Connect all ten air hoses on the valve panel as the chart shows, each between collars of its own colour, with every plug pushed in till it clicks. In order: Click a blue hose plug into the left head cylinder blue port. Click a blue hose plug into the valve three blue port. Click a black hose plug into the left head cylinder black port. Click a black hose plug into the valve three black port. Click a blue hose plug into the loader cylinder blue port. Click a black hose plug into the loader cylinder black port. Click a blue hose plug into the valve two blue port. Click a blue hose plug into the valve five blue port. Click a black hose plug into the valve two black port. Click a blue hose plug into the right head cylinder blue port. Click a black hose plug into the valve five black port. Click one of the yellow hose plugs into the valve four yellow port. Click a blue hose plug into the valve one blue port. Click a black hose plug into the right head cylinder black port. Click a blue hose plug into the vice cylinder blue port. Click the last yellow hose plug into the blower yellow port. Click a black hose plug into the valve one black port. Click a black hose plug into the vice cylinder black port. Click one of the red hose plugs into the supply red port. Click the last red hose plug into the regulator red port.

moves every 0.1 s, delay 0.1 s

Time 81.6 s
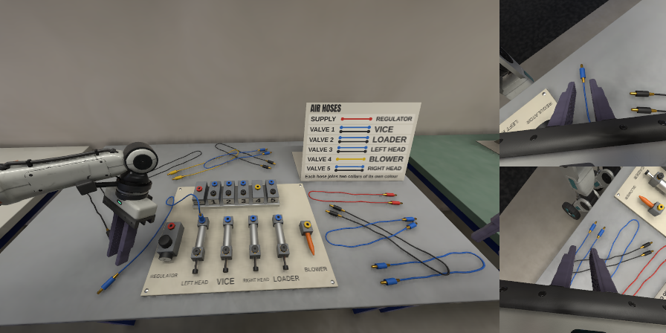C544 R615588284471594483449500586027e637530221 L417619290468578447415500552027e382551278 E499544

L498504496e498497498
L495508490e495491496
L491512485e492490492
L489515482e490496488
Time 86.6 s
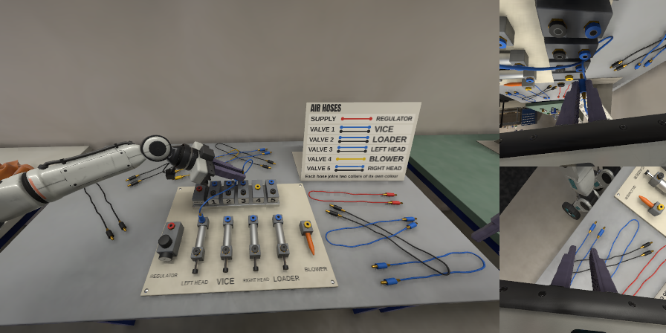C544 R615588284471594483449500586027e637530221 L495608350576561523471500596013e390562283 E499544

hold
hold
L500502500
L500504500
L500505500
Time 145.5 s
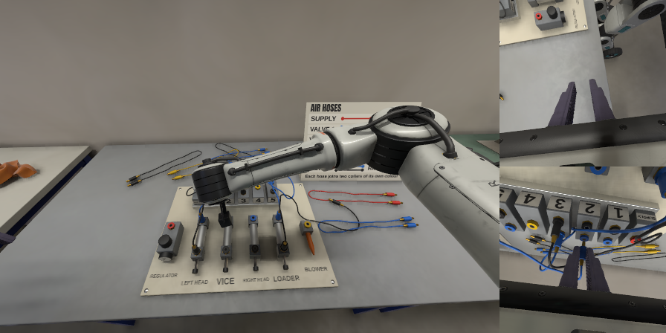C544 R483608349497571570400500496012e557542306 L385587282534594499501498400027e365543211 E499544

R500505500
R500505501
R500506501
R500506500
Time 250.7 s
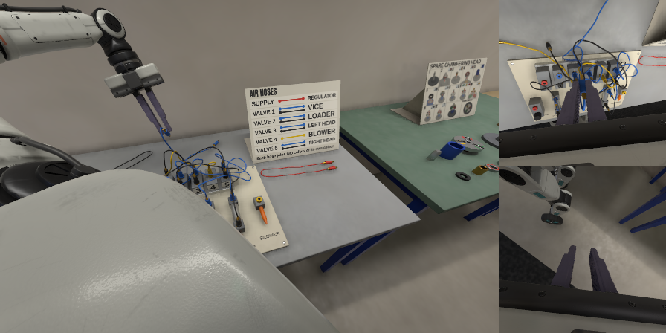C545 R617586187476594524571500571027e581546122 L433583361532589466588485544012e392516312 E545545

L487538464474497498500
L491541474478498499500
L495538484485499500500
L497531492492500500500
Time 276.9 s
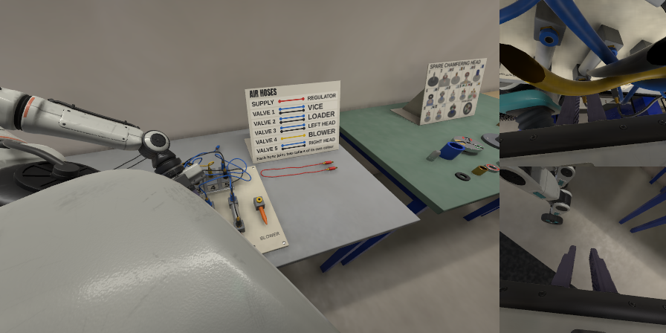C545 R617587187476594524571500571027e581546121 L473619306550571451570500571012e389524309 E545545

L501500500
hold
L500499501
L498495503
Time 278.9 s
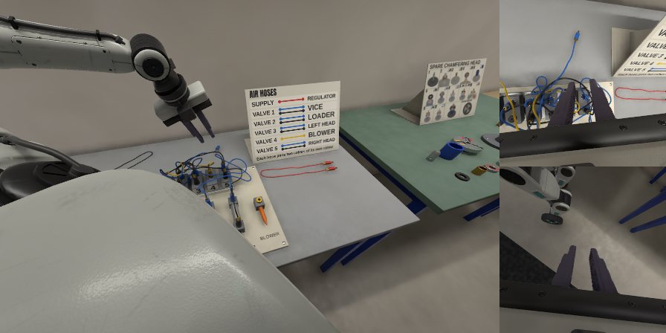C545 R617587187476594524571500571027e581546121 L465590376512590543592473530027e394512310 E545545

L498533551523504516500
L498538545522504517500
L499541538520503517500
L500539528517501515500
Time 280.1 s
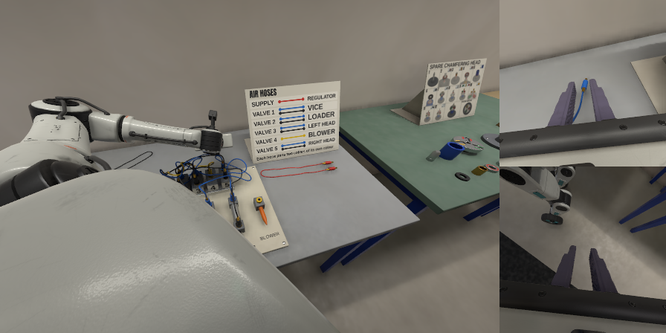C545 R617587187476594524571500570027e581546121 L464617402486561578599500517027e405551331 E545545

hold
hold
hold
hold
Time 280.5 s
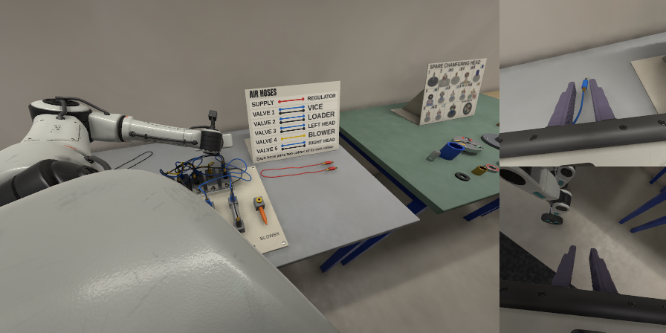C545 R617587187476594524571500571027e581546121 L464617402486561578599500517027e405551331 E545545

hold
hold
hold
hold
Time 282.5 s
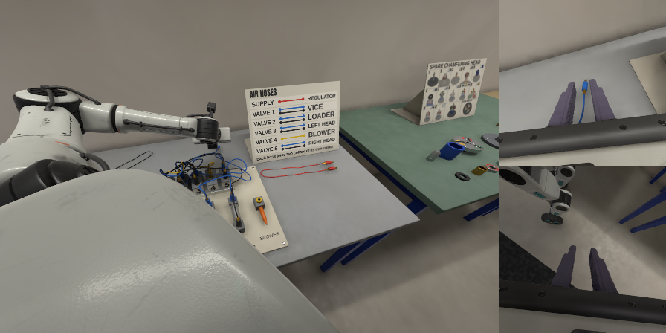C545 R617587187476594524571500571027e581546121 L463614406492573568600502509027e403542330 E545545

L499501520483510498500
L500510514488508498500
L500515507493505499500
L500514502
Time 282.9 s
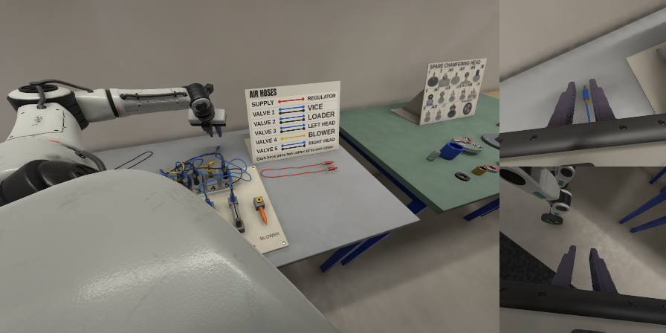C545 R617587187476594524571500571027e581546121 L463615413503586551600500495027e405546332 E545545

L500510501
L500505500
hold
hold
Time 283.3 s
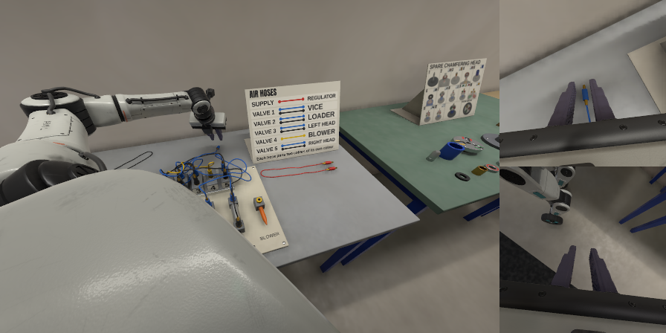C545 R617587187476594524571500570027e581546121 L463619414503587550600500494027e405548332 E545545

hold
L499507498500499500500
L499514496500498500500
L500516494
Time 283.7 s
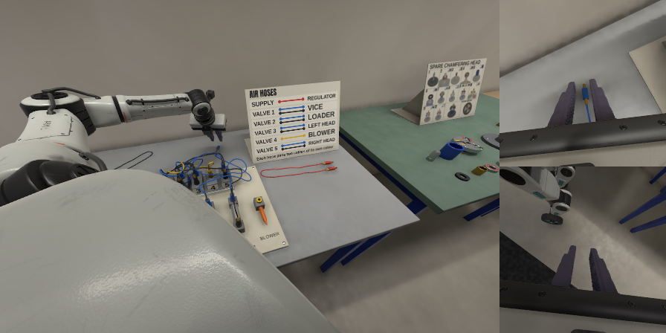C545 R617587187476594524571500571027e581546121 L463622413502587550600500496027e405548332 E545545

L500514494
L500513496
L500512498
L500511498
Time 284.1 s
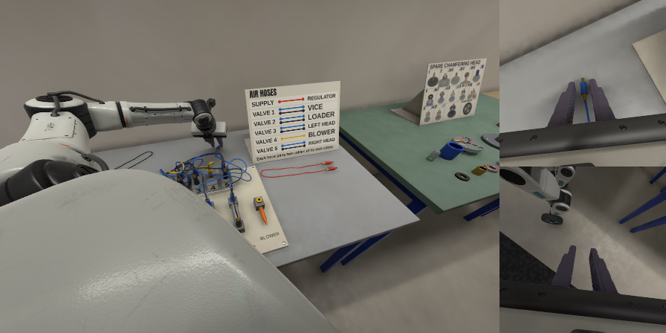C545 R617587187476594524571500571027e581546121 L463628411502587550600500496027e405550332 E545545

L500508499
hold
L500501500
L499500500500500500473
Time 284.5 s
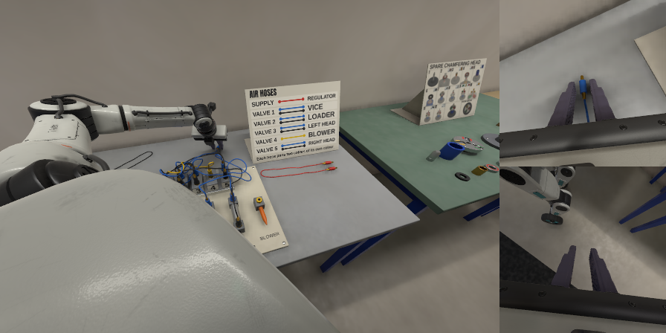C545 R617587187476594524571500571027e581546121 L463630411502587550600500496027e405551332 E545545

hold
L500500500
hold
hold
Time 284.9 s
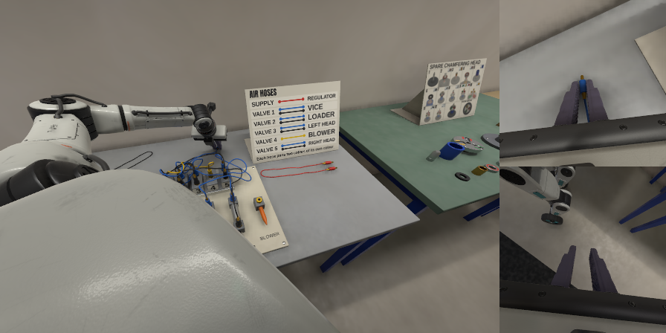C545 R617587187476594524571500571027e581546121 L463630411502587550600500496012e405551332 E545545

hold
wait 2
L500494500
L500487499
L499475497499499497500
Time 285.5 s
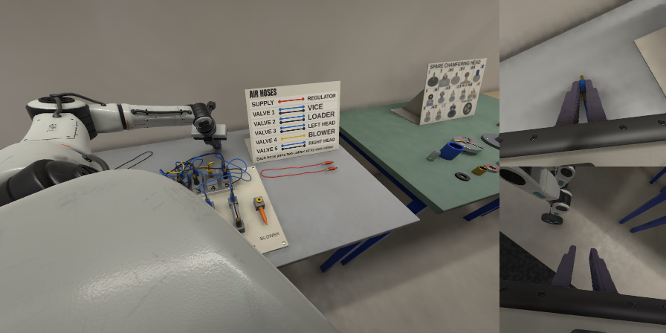C545 R617587187476594524571500571027e581546121 L463627410502587550600500496012e405549332 E545545

L498465493497496494500
L497457486494493490500
L497452479491490485500e488449482
L496452469488487482500
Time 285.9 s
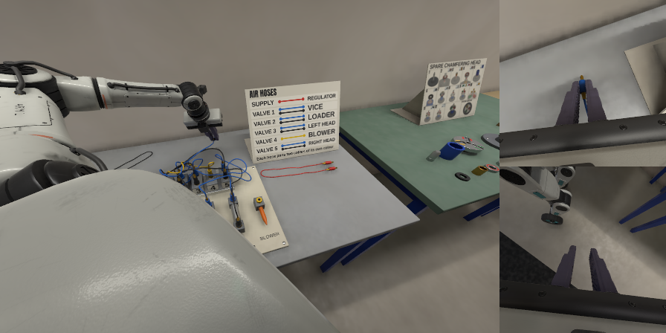C545 R617587187476594524571500570027e581546121 L462609405511589544599484507012e400530327 E545545

L494456461486485480500
L493463454485484481500
L492469448484484481500
L491477444482484482500
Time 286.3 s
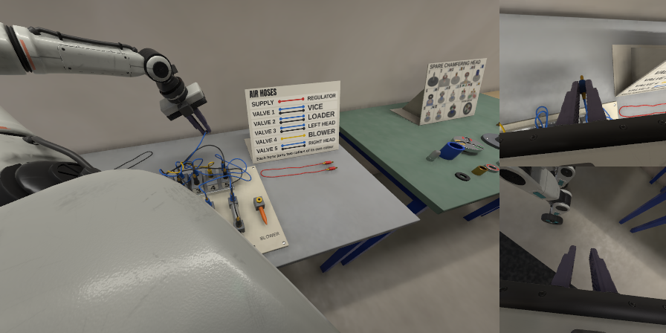C545 R617587187476594524571500570027e581546121 L459592385529591530585461536012e393512309 E545545

L491483441480484483500
L491491439479484484500
L490497437478485485500
L490503437477485486500e486510456
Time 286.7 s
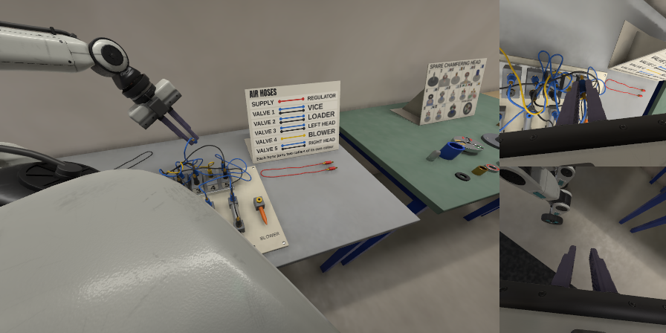C545 R617587187476594524571500571027e581546121 L454587358546588512562458567012e386509287 E545545

L490510439476485487500e485523459
L491519442475486489500e489521466
L492526445474487490500e495511476
L494532454475488491500e498506491
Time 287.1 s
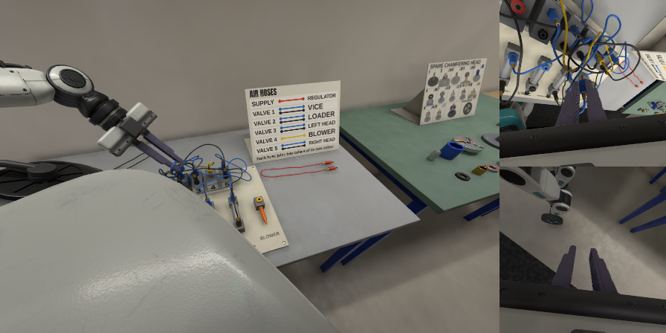C545 R617586187476594524571500570027e581546121 L450594332561579494537479590012e381517271 E545545

L495536465479490493500
L496536478485494496500
L498532489491497499500
L499523495
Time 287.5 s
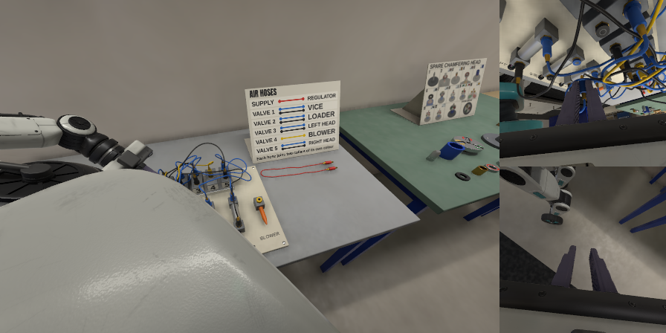C545 R617587187476594524571500571027e581546121 L449609322569571483526499597012e380521274 E545545

L499514498499500501500
L499507500
hold
hold
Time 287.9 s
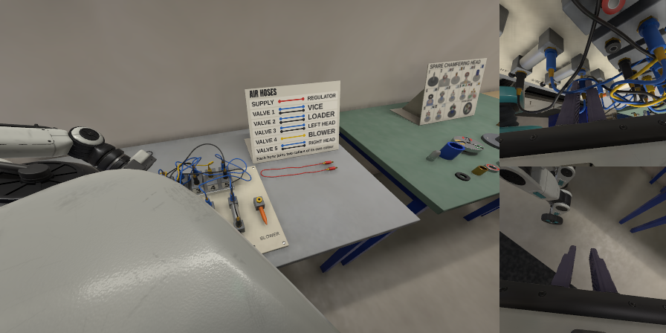C545 R617587187476594524571500571027e581546121 L448613321568571482526500597012e379523276 E545545

hold
L501500500
L502502500500499500500
L502503500
L501505500
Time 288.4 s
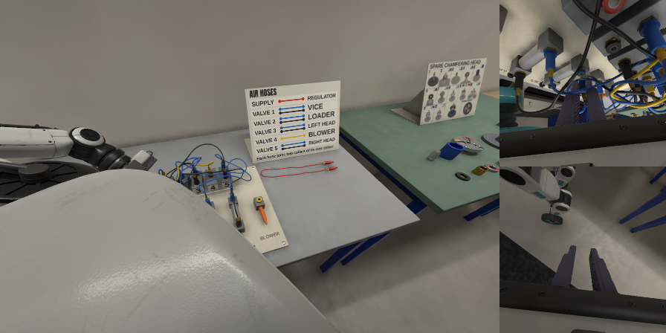C545 R617587187476594524571500571027e581546121 L449614321568571483525500597012e379523276 E545545

L500506500
L500506500
L500507500
L500507500
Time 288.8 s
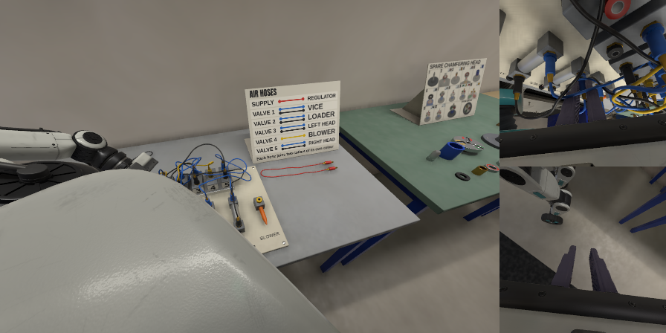C545 R617587187476594524571500571027e581546121 L449616321568571482525500597012e379524278 E545545

L500507500
L500508500
L500510500
L500511500
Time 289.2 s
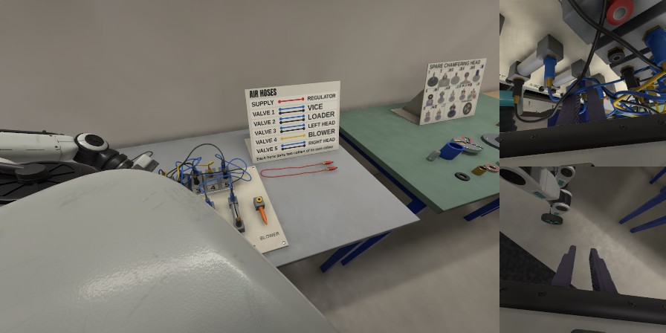C545 R617587187476594524571500571027e581546122 L449618322569570482525500597012e379525279 E545545

L500510500
L500500500500500501500
L500500500500500501500
hold
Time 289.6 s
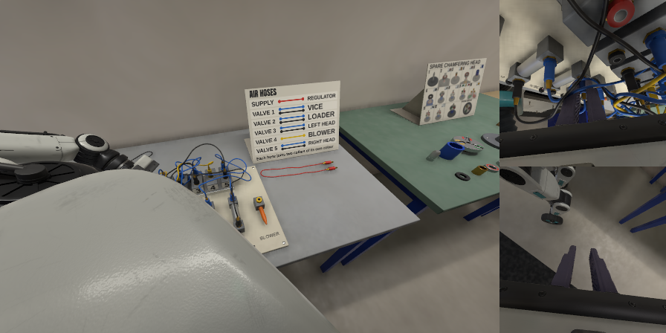C545 R617587187476594524571500571027e581546121 L449618321568571482525500597012e379525278 E545545

hold
hold
hold
L500501500500500500515
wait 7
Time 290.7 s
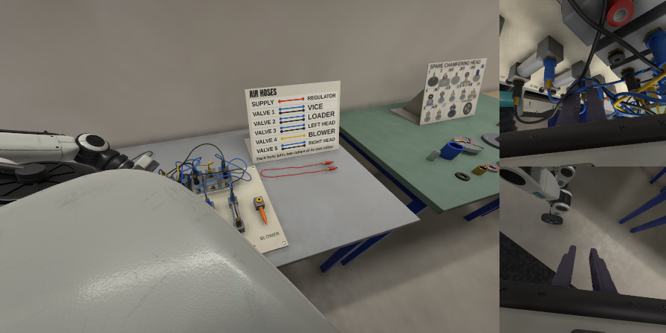C545 R617587187476594524571500571027e581546121 L449618321568571482525500597026e379525278 E545545

hold
hold
L499500500
L497496500
L493491501
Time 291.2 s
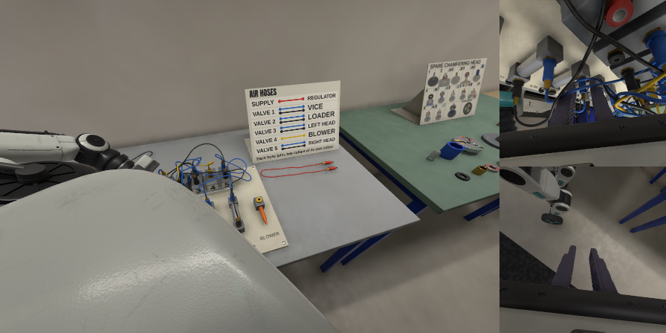C545 R617587187476594524571500571027e581546121 L449618321568571482525500597026e379525278 E545545

L488482503500499501500
L483472506500499504500
L480464508500499509500
L479459511499499515500
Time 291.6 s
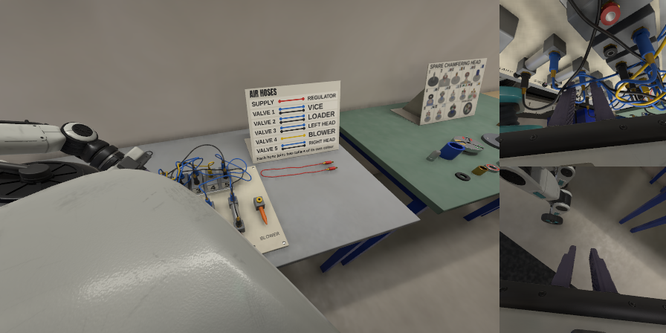C545 R617587187476594524571500570027e581546121 L442608323565574483524501597027e381517272 E545545

L475457515498499522500e514465500
L470460521498498528500e509479506
L461470527499497531500e503493516
L454481533501496532500e502498527
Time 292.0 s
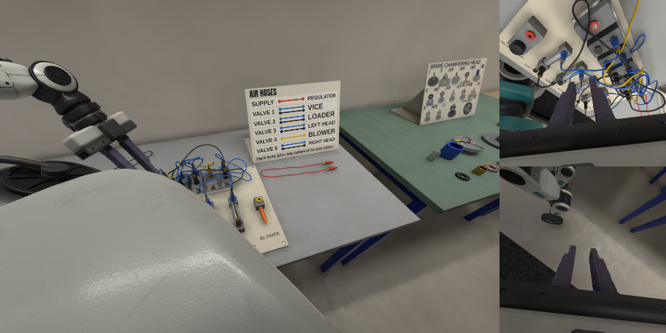C545 R617587187476594524571500570027e581546122 L430590331534593483519511598027e385507275 E545545

L450496537502496533500e507493535
L449509538503496534500
L451522536504496534500
L454531534505496533500
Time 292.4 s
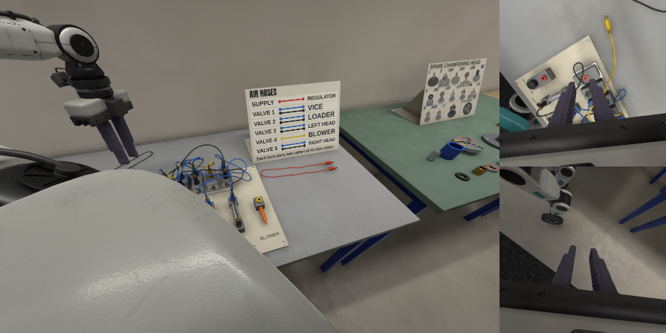C545 R617587187476594524571500571027e581546121 L408590347485598487506514599027e390503292 E545545

L460539529506497532500
L466544524507498531500
L475544518507499526500
L484540513506499520500
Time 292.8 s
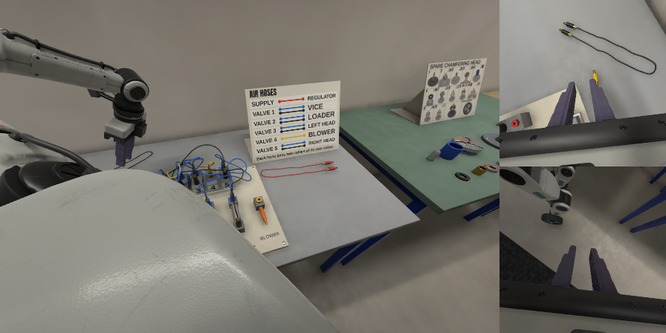C545 R617587187476594524571500571027e581546121 L391607359443582492496507600027e397510314 E545545

L491530507504500513500
L496519503503500507500
L499509501
hold
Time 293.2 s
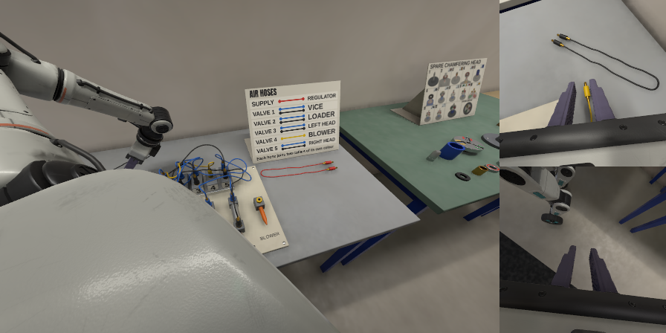C545 R617587187476594524571500570027e581546121 L388618361430571496494500600027e399520322 E545545

L501502500500501500500
hold
L500500499
hold
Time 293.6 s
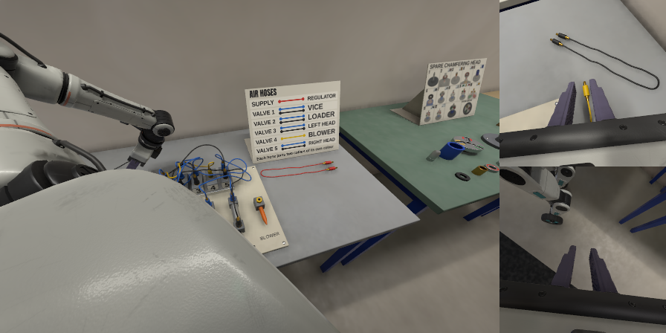C545 R617587187476594524571500570027e581546121 L388618362429571496495500600027e399520322 E545545

L500501500500499500500
L499506501500497500500
L498513501500495500500
L496519501500492500500
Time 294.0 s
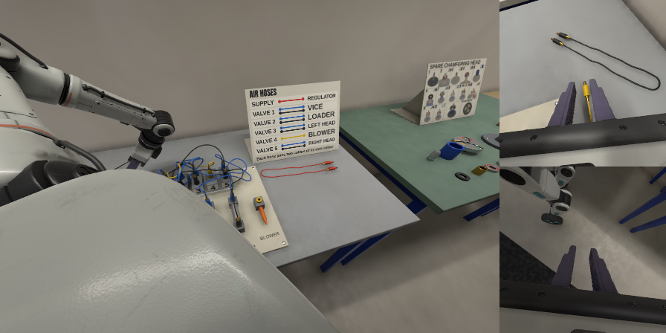C545 R617587187476594524571500571027e581546121 L387620362430571494491500600027e399523324 E545545

L495522501500491500500
L496519501500495500500
L498513500500498500500
L499509500
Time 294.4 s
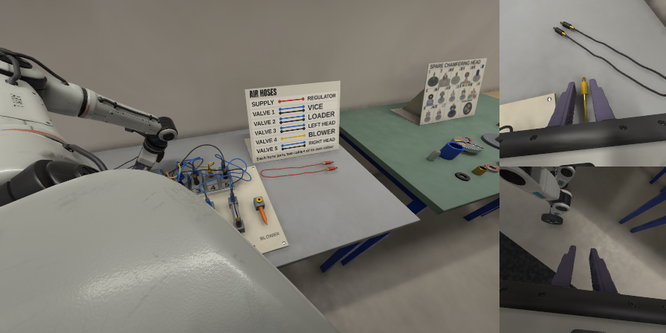C545 R617587187476594524571500571027e581546121 L385629362431571487481500598027e400530326 E545545

L498507500
hold
hold
L500502500500500500473
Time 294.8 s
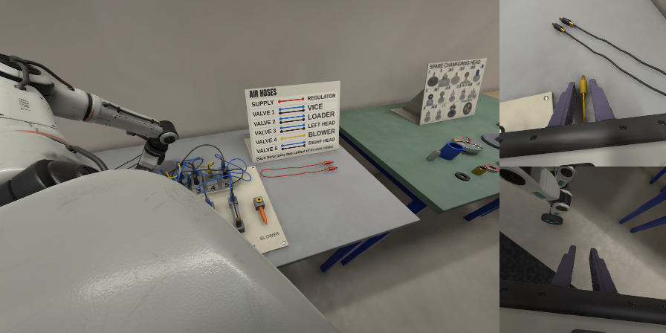C545 R617587187476594524571500571027e581546121 L385631362431571487481500598027e400531327 E545545

hold
hold
hold
hold
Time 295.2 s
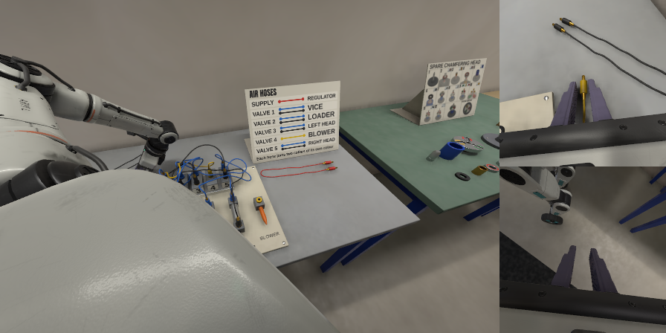C545 R617587187476594524571500571027e581546121 L385631362430570486481500598013e400532327 E545545

hold
hold
hold
L500495500
L500487500
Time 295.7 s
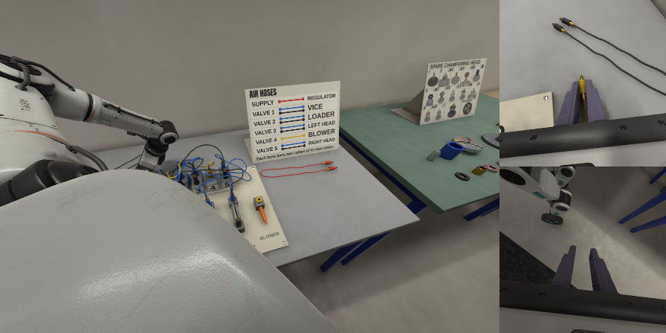C545 R617587187476594524571500571027e581546121 L385631362430571486481500598013e400531327 E545545

L502475499499500498500
L506465498499500496500
L512457497498500492500
L518452496496501488500e493468476
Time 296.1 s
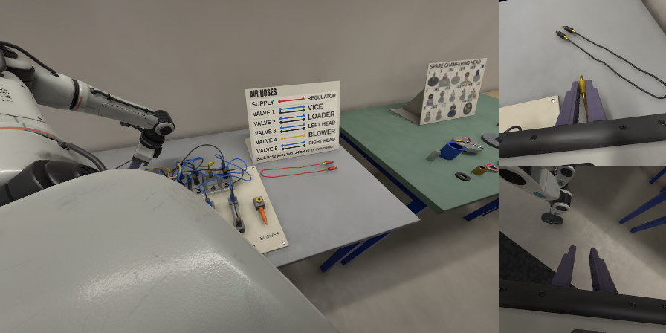C545 R617587187476594524571500570027e581546121 L387618361434574486482502598013e399519321 E545545

L526452493495501485500
L533455491495501483500
L540458490496502482500
L545463489496502482500
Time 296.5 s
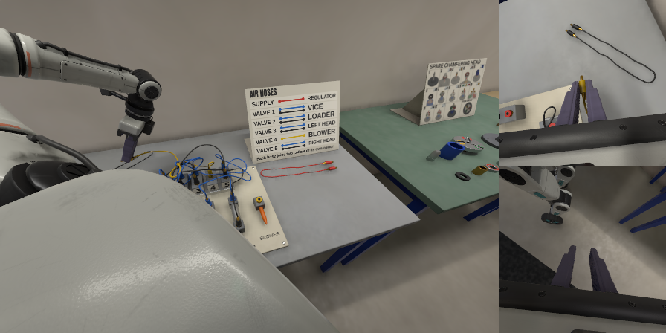C545 R617587187476594524571500570027e581546121 L402595358456588483487512598013e395508310 E545545

L550469487496502482500
L555474487496503481500
L558480486497503481500
L560486485498503480500
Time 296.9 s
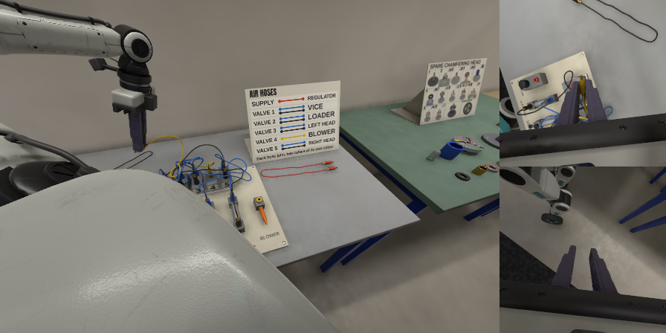C545 R617587187476594524571500571027e581546121 L423584353477595480495519598013e393509306 E545545

L562491485498503480500
L563495485498503480500
L563500485499503480500
L563504485500503480500
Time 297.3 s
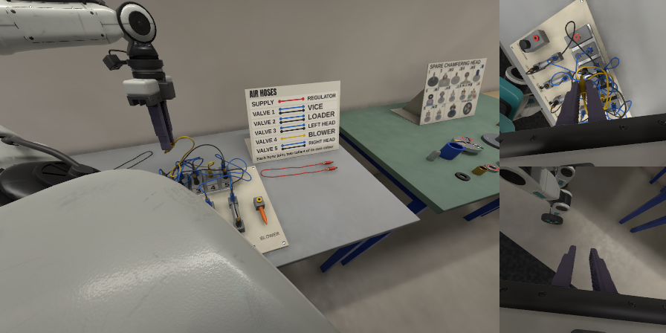C545 R617587187476594524571500571027e581546121 L450580346505598479506521598013e391515309 E545545

L563508485500503480500
L563511485500502480500
L562516485501502479500
L559520486502503479500
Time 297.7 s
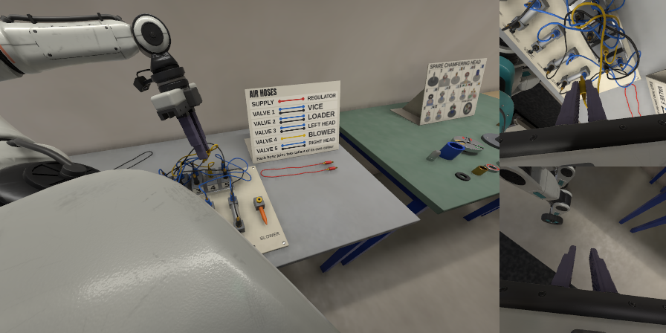C545 R617587187476594524571500571027e581546121 L480585338535591479517516597013e392523314 E545545

L555525487503502479500
L552531488503502479500
L543535490504502481500
L533537492504501484500
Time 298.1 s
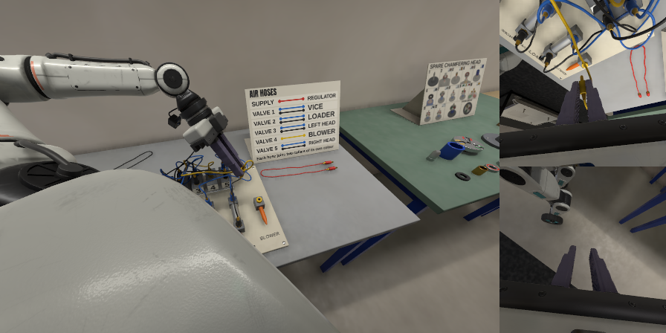C545 R617587187476594524571500571027e581546121 L500596333557580480524507597013e394528319 E545545

L521536495503500489500
L512531497501500493500
L506522499
L502514499
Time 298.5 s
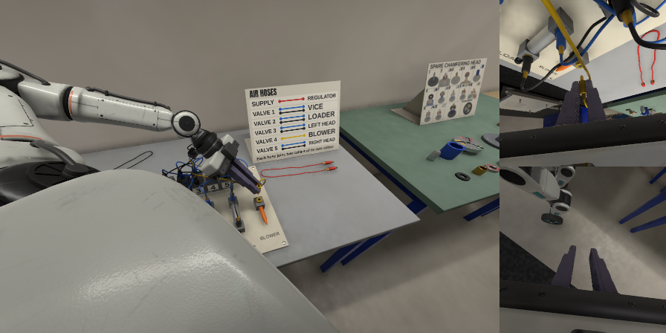C545 R617587187476594524571500571027e581546121 L508611331568571482525501597013e396533323 E545545

L501507499
hold
L501501500
hold
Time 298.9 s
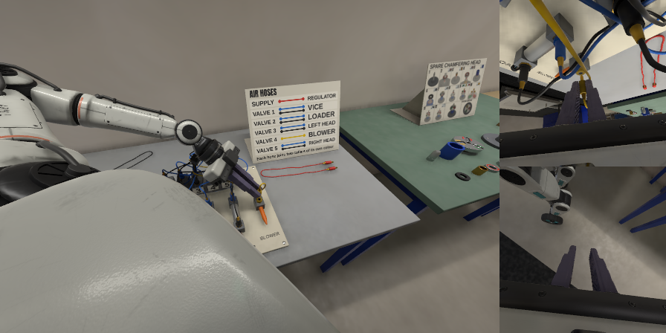C545 R617587187476594524571500570027e581546121 L508613331568571482525500597013e397534324 E545545

hold
L501502498
L502504497500500499500
L502505498
L501506499500501500500
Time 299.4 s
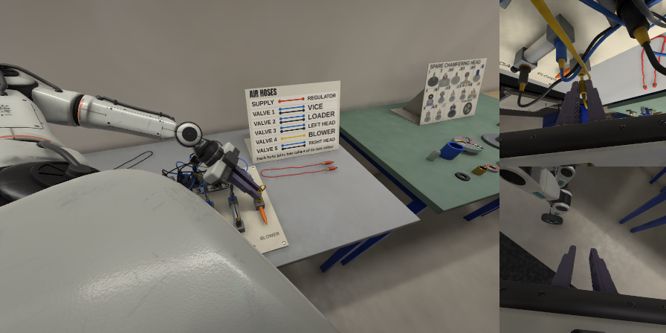C545 R617587187476594524571500570027e581546121 L508614331569571483524500597013e397534324 E545545

L501507500
L501506499500500500500
L501507499
L501508499
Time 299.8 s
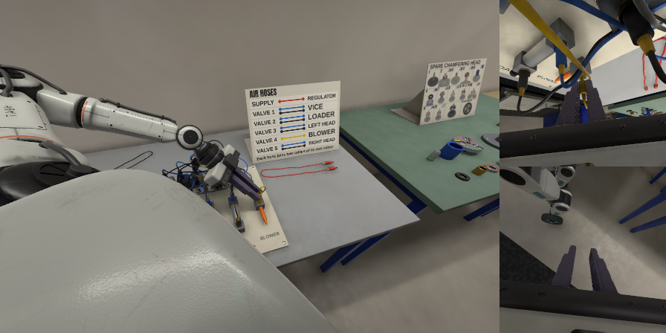C545 R617587187476594524571500571027e581546122 L508617331569570483525499597013e397535325 E545545

L501508499
L501510499
L501511500
L501511500
